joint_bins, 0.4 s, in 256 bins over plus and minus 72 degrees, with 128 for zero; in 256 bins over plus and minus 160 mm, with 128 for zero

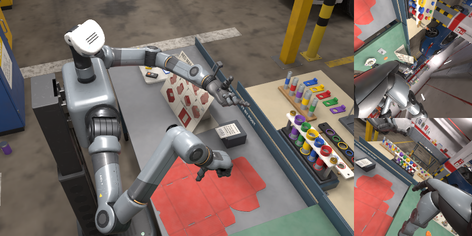R joints -16 62 54 132 80 -99 15, 383 -470 451, 0 0 -100, 100 0 0, 71, tips 17 -13 122, 29 105 124, 6 44 76, -13 41 67. L joints 69 25 -59 85 -55 7 -61, 554 -254 578, 13 -75 65, -30 59 75, 71, tips 17 13 122, 29 -105 124, 6 -44 75, -13 -40 67. Torso joints 765. Base. Camera 60 -1023 1353, 23 66 -71, 95 -32 0

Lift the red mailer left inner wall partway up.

128 128 128 128 128 128 128 189 128 128 128 128 128 128 128 128 128 128 128 128 105 120 128 139 161 77 183 189 128 128 128 128 128 128 128 128 128 128 128 128 129 128 128 128
